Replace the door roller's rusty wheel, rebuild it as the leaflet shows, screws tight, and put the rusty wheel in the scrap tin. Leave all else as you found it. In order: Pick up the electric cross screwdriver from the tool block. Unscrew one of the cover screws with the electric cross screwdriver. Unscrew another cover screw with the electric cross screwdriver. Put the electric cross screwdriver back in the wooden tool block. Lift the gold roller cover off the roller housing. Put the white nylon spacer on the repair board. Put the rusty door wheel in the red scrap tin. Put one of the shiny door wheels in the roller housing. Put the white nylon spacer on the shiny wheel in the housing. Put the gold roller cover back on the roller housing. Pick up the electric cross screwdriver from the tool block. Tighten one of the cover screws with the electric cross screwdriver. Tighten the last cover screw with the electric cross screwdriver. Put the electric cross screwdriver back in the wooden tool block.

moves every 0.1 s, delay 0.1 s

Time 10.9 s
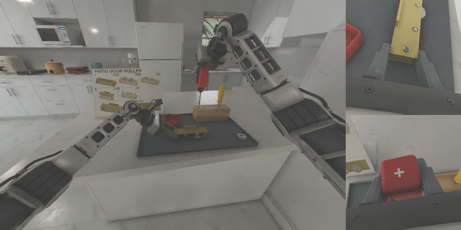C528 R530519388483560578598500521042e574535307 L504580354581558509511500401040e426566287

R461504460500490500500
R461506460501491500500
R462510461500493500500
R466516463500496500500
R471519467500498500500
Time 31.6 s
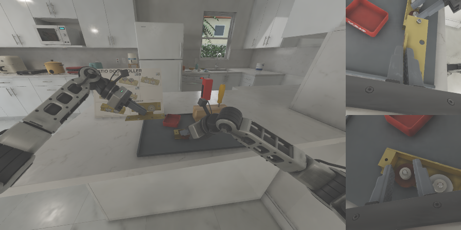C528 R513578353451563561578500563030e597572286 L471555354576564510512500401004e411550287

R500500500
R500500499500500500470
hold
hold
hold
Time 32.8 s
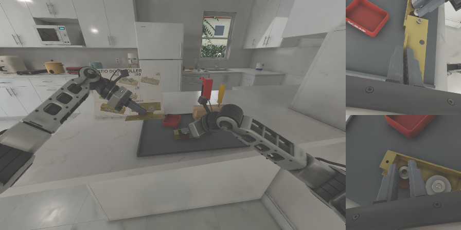C528 R513574353451563561578500563016e596570287 L471555354576564510512500401004e411550287

R486497489
R475499480
R468500474
R469508476
R475518481
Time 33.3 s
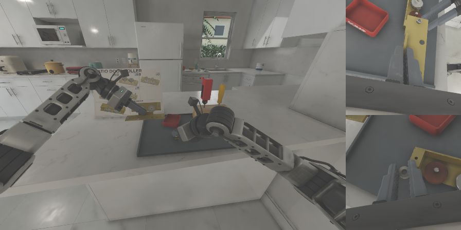C528 R501574344451563561578500563016e590572290 L471555354576564510512500401004e411550287

R486522489
R496519496
R500511500
R501504500500500500514
hold
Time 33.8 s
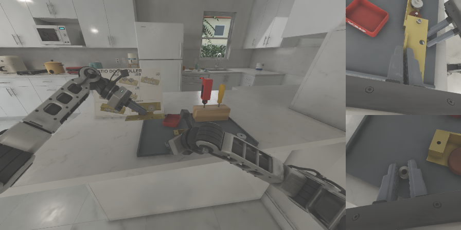C528 R496582340451563561578500563030e586578289 L471555354576564510512500401004e411550287

R500500500
hold
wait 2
R500493500
R500486500
R500482500
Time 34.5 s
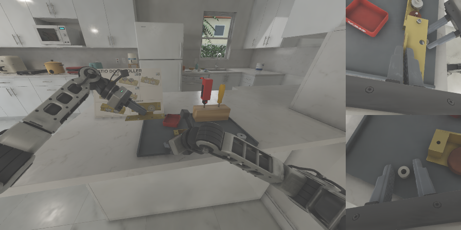C528 R496581340451563561578500563030e586578289 L471555354576564510512500401004e411550287

R502482501500500500505
R512484509
R524488518500500500511
R531493524
R532498525500500500503
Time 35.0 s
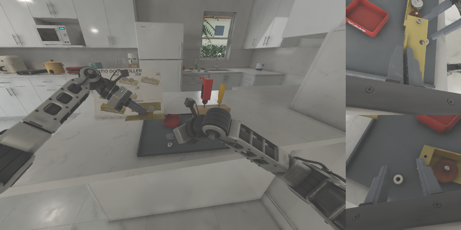C528 R501573344451563561578500563041e588573291 L472555354576564510512500401004e411550287

R526501520
R518501513
R508500506
R502500502
R500500500
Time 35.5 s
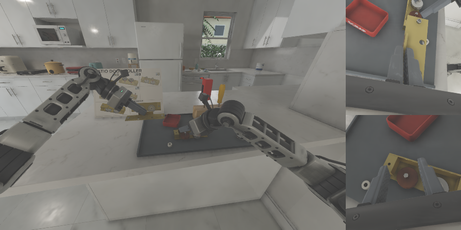C528 R513572353451563561578500563044e596570288 L471555354576564510512500401004e411550287

hold
hold
R499507499
R499513499500499500500
R500514499
R501513499
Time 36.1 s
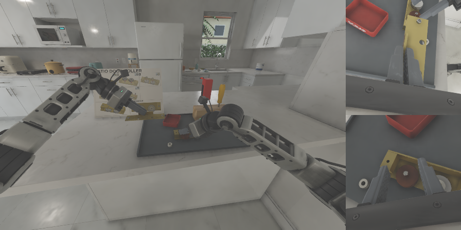C528 R513577353451563560577500563044e597572286 L471555354576564510512500401004e411550287

R500513499
R500512500
R500507500
hold
hold
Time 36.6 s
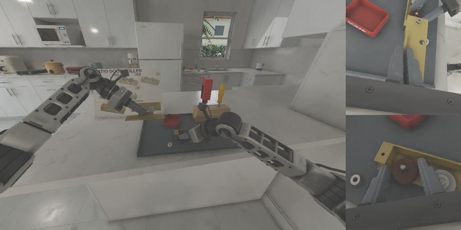C528 R513581352451563560577500563044e597574284 L471555354576564510512500401004e411550287

R500500500500500500460
R500500500500500500460
R500500500500500500460
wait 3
R500493500
R500485500
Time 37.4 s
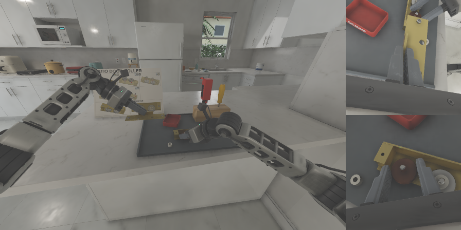C528 R513581352451563560577500563039e597574284 L471555354576564510512500401004e411550287

R500481500
R499482500
R498483504500499500500
R496486510500497499500
R489492523499493499500
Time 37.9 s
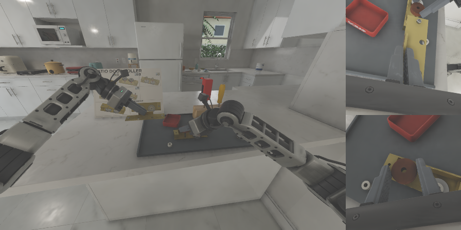C528 R512572354450563560577500564039e596570288 L471555354576564510512500401004e411550287

R483497536498489498500
R479498544498487497500
R479498546498486497500
R480499544499487498500
R482500541499488498500
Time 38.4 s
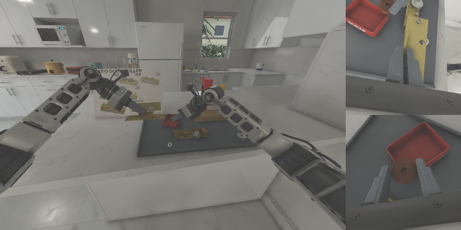C528 R503570374441568545561500579039e581564300 L471555354576565510512500401004e411550287

R486504530499491498500
R491507517500495499500
R497506508
hold
hold
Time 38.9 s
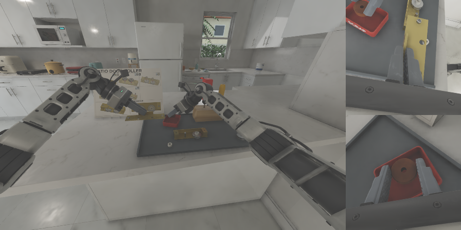C528 R498573386438569537551500586039e566557306 L471555354576564509512500401004e411550287

hold
hold
R500504499
R500508498
R500512498
R500513499
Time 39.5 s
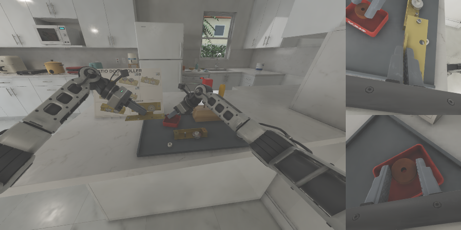C528 R498575385438569537551500586039e567558306 L471555354576564509512500401004e411550287

R500514500
R500512500
R500508500
R500503500500499500510
R500500500500499500506
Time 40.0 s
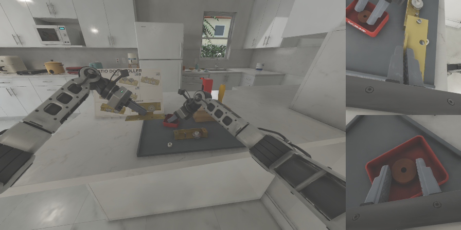C528 R497581385438569537551500586044e567561305 L471555354576564509512500401004e411550287

hold
hold
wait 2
R500486500
R500474500
R501473499
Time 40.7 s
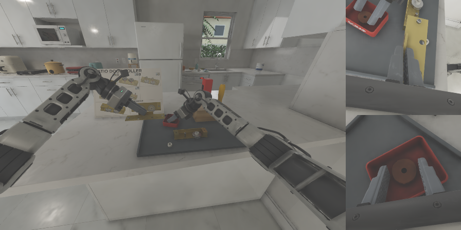C528 R497579385438569537551500586045e567560305 L471555354576564509512500401004e411550287

R504480498
R518487493500502500500
R533493487500505501503
R542498483501506501500
R545500481501505501500
